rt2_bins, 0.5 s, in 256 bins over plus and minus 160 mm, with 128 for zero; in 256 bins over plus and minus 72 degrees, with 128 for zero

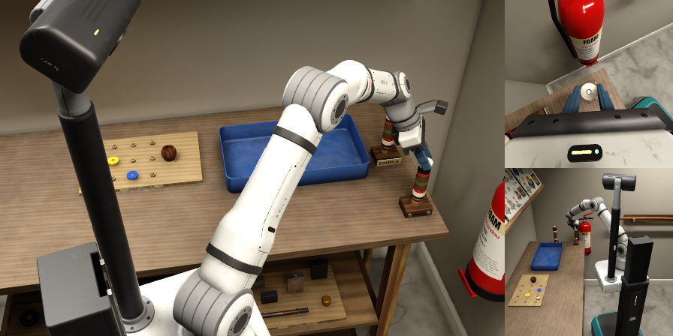R 690 274 174, 40 -28 -87, -56 -83 0, 31. Base. Camera -71 -582 1138, 25 69 -68, 93 -36 -2

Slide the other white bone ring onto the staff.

0 128 128 123 128 128 128 158 128 128 128
